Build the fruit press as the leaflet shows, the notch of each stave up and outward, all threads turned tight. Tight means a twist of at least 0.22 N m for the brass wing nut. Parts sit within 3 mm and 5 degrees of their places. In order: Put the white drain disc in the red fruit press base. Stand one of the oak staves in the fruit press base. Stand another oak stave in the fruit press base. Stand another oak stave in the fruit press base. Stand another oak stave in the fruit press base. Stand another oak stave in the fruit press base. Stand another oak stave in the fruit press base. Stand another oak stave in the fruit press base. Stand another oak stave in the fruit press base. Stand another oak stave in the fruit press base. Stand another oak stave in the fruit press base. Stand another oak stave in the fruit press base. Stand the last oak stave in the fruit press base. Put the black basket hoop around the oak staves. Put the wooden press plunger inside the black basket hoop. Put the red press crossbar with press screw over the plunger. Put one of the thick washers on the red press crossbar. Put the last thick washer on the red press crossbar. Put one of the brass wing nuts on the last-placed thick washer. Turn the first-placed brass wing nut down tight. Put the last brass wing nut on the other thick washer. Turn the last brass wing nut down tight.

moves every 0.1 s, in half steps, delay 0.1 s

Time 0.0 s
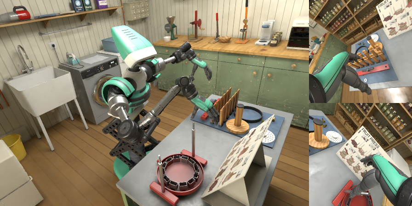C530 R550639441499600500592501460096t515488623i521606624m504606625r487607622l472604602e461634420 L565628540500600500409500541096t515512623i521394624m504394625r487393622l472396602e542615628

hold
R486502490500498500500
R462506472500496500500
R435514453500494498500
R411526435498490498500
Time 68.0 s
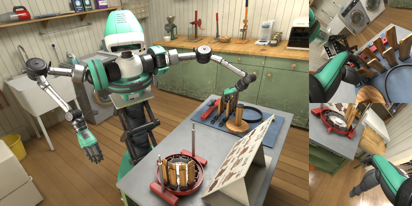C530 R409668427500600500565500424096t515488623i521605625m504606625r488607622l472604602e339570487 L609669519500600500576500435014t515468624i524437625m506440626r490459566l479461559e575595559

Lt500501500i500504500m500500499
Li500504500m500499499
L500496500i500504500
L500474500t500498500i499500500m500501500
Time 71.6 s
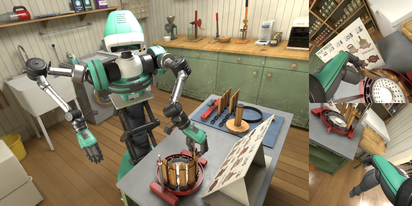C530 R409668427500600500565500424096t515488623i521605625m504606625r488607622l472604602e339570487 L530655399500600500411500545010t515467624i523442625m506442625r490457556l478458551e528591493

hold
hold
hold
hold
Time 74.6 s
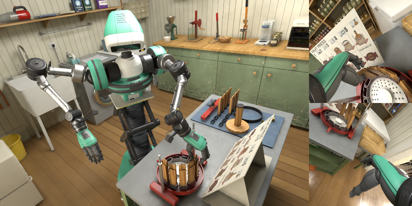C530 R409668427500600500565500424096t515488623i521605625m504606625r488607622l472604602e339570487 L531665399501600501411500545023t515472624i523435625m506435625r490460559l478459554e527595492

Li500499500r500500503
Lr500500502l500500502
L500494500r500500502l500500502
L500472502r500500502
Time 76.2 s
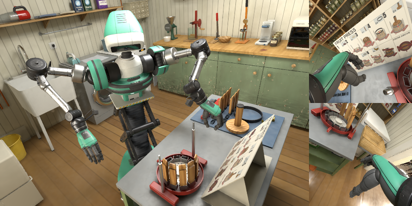C530 R409668427500600500565500424096t515488623i521605625m504606625r488607622l472604602e339570487 L559648439501600500411501545023t515472624i523434625m506434625r490460566l479461559e562577525

L565490613502504502500
L561492615502506500500
L559492615502506500500
L553494617502506502500
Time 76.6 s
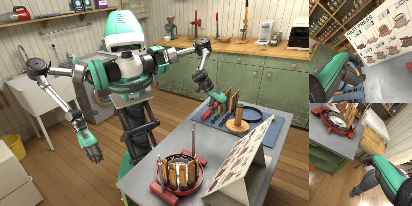C530 R409668427500600500565500424096t515488623i521605625m504606625r488607622l472604602e339570487 L573646463500600500413500548023t515472624i523434625m506434625r490460566l479461559e573581553

L549496619502506502500
L549496621500506500500
L547496621500506500500
L547496619502506500500e443580617
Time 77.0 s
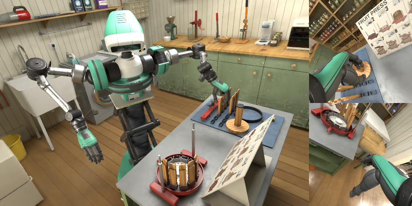C530 R409668427500600500565500424096t515488623i521605625m504606625r488607622l472604602e339570487 L585644491500600500415500553023t515472624i523434625m506434625r490460566l479461559e569601590

L551496617502506500500
L555496617500506500500
L557494617500506502500e423558575
L559492615500506500500e429550555
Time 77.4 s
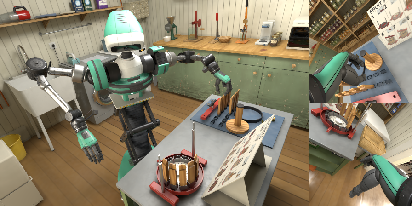C530 R409668427500600500565500424096t515488623i521605625m504606625r488607622l472604602e339570487 L597643516500600500418500557023t515472624i523434625m506434625r490460566l479461559e553615610

L561490611500506500500e439536543
L565490609500506500500e450526531
L567490609502506500500e464518520
L569490609500506500500e476510512
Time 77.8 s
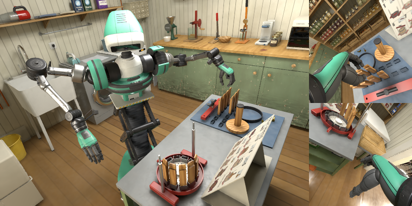C530 R409668427500600500565500424096t515488623i521605625m504606625r488607622l472604602e339570487 L611640540500600499420500560023t515472624i523434625m506434625r490460566l479461559e542621617

L567492605500504500500e486508506
L557492589500504498500
L543494569
L524496538
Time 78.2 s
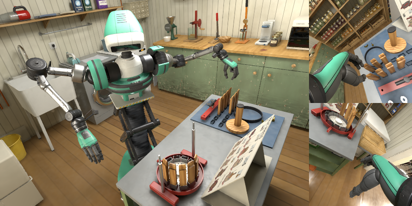C530 R409668427500600500565500424096t515488623i521605625m504606625r488607622l472604602e339570487 L623639559500600499422501562023t515472624i523434625m506434625r490460566l479461559e540622618

L508498512502500500500
hold
hold
B501496499
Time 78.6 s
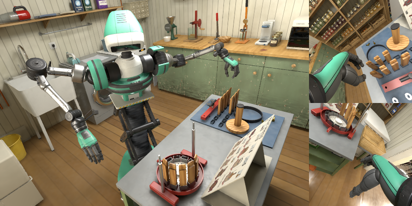C530 R409668427500600500565500424096t515488623i521605625m504606625r488607622l472604602e339570487 L624639561500600500422500562023t515472624i523434625m506434625r490460566l479461559e540622618

B505486498
B511472497
B516458495
B519450493
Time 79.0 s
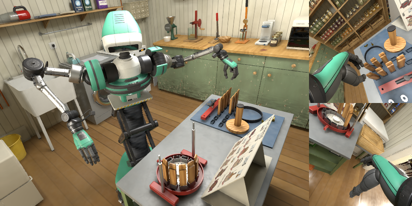C530 R401667420499600500565500424096t515488623i521605625m504606625r488607622l472604602e331570480 L617639552499600499422500563023t515472624i523434625m506434625r490460566l479461559e533622609

B520447493
B519451494
B516459495
B511472496
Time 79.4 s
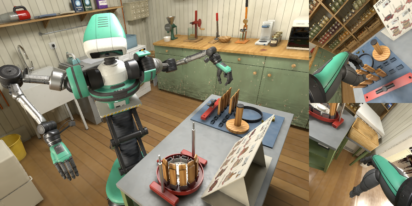C530 R383669404500600501563500422096t515488623i521605625m504606625r488607622l472604602e317570469 L601638532500600500424500564023t515472624i523434625m506434625r490460566l479461559e521622595

B505487498
hold
hold
hold
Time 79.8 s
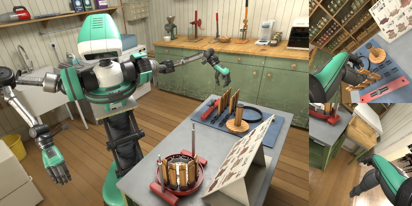C530 R379668401500600501563500422096t515488623i521605625m504606625r488607622l472604602e311570464 L598638528500600500424500565023t515472624i523434625m506434625r490460566l479461559e516622588

hold
hold
hold
hold
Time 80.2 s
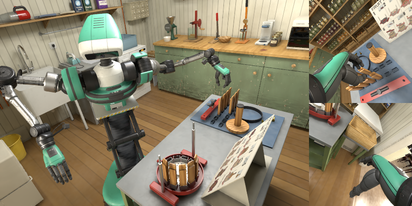C530 R379668401500600500563500422096t515488623i521605625m504606625r488607622l472604602e311570464 L598638528500600500424500565023t515472624i523434625m506434625r490460566l479461559e516622589

hold
hold
L500520502
L500542502500500498500
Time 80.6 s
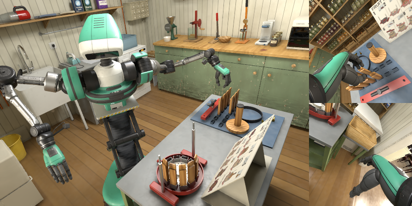C530 R379668401500600500563500422096t515488623i521605625m504606625r488607622l472604602e311570464 L599640529500600500424500565023t515472624i523434625m506434625r490460566l479461559e516622589

L500564504
L500574506500500500500e482520502
L500560504
L500538500
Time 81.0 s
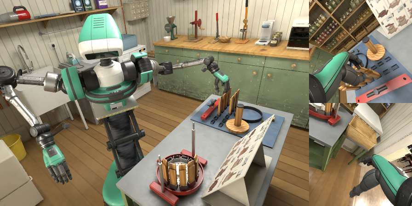C530 R379668401500600500563500422096t515488623i521605625m504606625r488607622l472604602e311570464 L599653529500600500424500565023t515472624i523434625m506434625r490460566l479461559e513624590

L500518500
hold
hold
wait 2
L500520494500498502500
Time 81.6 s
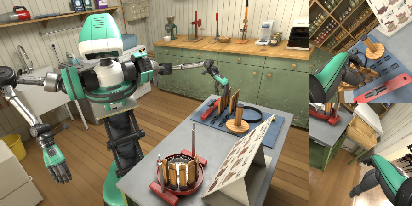C530 R379668401500600500563500422096t515488623i521605625m504606625r488607622l472604602e311570464 L599656529500600500424500565023t515472624i523434625m506434625r490460566l479461559e512626590

L502544490502498502500t500498500i500502500m501502500
L502556492t500495500i500504500m501504500e498512496
L500554498i500504500m500504500e494516496
L500534500t500496500i500504500m500505500
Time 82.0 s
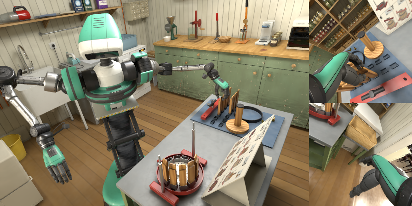C530 R379668401500600500563500422096t515488623i521605625m504606625r488607622l472604602e311570464 L599665528499600501423499564018t515469624i524436625m507437625r490460566l479461559e511627589

L500512500t500496500i500504500m500505500
Lt500496500i500504500m500505500
Lt500501500i500505500m500499500
Lt500499500i500501500m500501500
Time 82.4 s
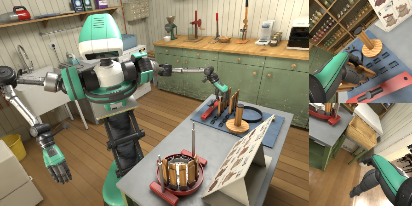C530 R379668401500600500563500422096t515488623i521605625m504606625r488607622l472604602e311570464 L599668528500600501424499564011t515467625i524440625m507441626r490460566l479461559e511628589

L500496500t501493498i500501499m500503498r500500499
L500474500t502487497i499503499m499506498r500500497l500499498
L500452498t502485495i499505498m499507497l501500497
L494450484t501487496i499506498r500500497l501500497
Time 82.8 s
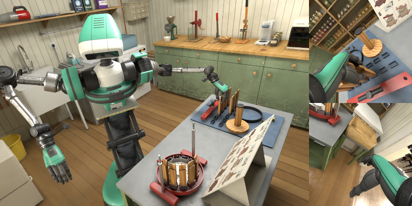C530 R380668401500600500563500422096t515488623i521605625m504606625r488607622l472604602e311570464 L599666528500600501423499564010t515466624i524441625m507441625r490460565l479461559e511627589

L486460464i499507497m500507497r500500497l501500498e514494494
L475466434502504502500r500500497l500500498e524492488
L465466406504512506500i499507498r500500497l500500498e542482479
L459462390506528508500e558472469
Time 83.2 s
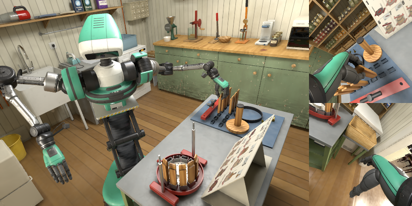C530 R379668401500600500563500422096t515488623i521605625m504606625r488607622l472604602e311570464 L596657520499600501424499565009t515465624i524441625m506441625r490460561l479461555e515625588

L457462383508546508500r500499497l500499498e569462457
L455462381510560508500e573456447
L453466381510566508500
L453470381510572506500r500499498l500499498
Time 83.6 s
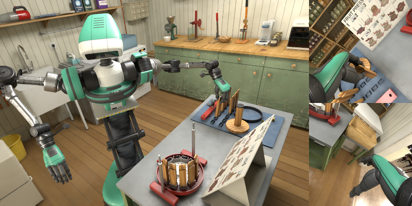C530 R379668401500600500563500422096t515488623i521605625m504606625r488607622l472604602e311570464 L586650496495600509448490585009t515465624i524441625m507441625r490460558l479460553e529617580

L451472381508576502500
L449476381504580500500
L447482381500582500500r499498499l500499499
L445486383496584500500
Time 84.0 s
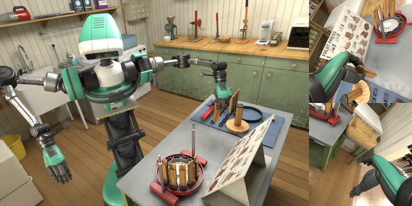C530 R379668401500600500563500422096t515488623i521605625m504606625r488607622l472604602e311570464 L574644468501598518508482598009t515465624i524441625m507441625r490459556l478459551e546598556

L443492385494584502500
L439500387490584504500
L433504389488582508500
L429510395488578510500
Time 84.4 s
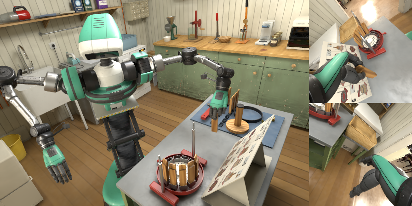C530 R379668401500600500563500422096t515488623i521605625m504606625r488607622l472604602e311570464 L563643447508599513559485580009t515465624i524441625m507441625r490457556l478458550e549588537

L425518399488574512500
L421524403490570512500
L419526405494564510500e446516361
L421526413496554506500e436522369
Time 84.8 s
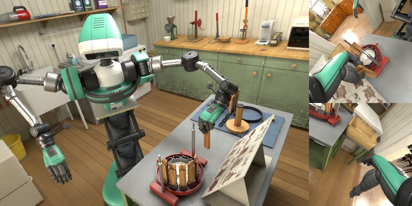C530 R379668401500600500563500422096t515488623i521605625m504606625r488607622l472604602e311570464 L546647424503600502593497537009t515465624i524441625m507441625r490457556l478458550e545589507

L431522425496542502500e435534389
L459528456498524500500
L488528486
L502522502
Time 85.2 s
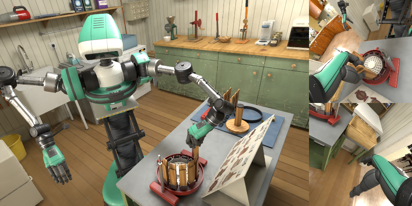C530 R379668401500600500563500422096t515488623i521605625m504606625r488607622l472604602e311570464 L532653409499600500600501506009t515465624i524441625m507441625r490457556l478458550e532595485

L504512502
hold
hold
hold
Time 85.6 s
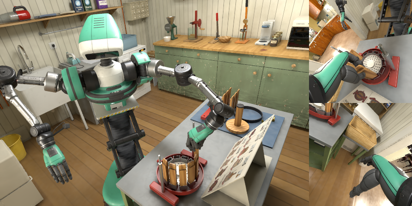C530 R380668401500600500563500422096t515488623i521605625m504606625r488607622l472604602e311570464 L533656409500600500600500506009t515465624i524441625m507441625r490457556l478458550e532597484

hold
L500500502
hold
hold
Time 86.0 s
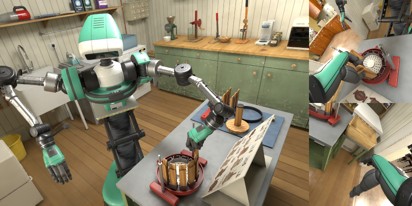C530 R379668401500600500563500422096t515488623i521605625m504606625r488607622l472604602e311570464 L532656409500600500600500506009t515465624i524441625m507441625r490457556l478458550e532597484

L500504506500502500500
L500510510
L500512508
L500510502
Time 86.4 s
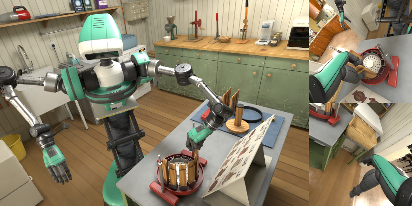C530 R379668401500600500563500422096t515488623i521605625m504606625r488607622l472604602e311570464 L532657410500600500600500505009t515465624i524441625m507441625r490457556l478458550e533597485

L498510498
L498510498
L500512500
L500512500
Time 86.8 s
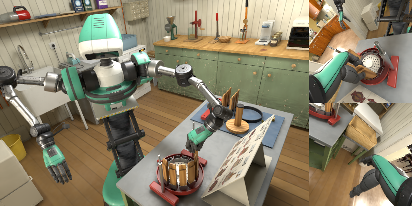C530 R379668401500600500563500422096t515488623i521605625m504606625r488607622l472604602e311570464 L532660410500600500600500505009t515465624i524441625m507441625r490457556l478458550e532598485

L500508500
hold
hold
hold
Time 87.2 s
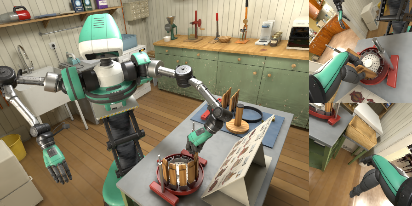C530 R379668401500600500563500422096t515488623i521605625m504606625r488607622l472604602e311570464 L532662410500600500600500505009t515465624i524441625m507441625r490457556l478458550e532599485

L500512502
L500524502
L500524500t500488496
L500516500t500491497i499505498m500505498
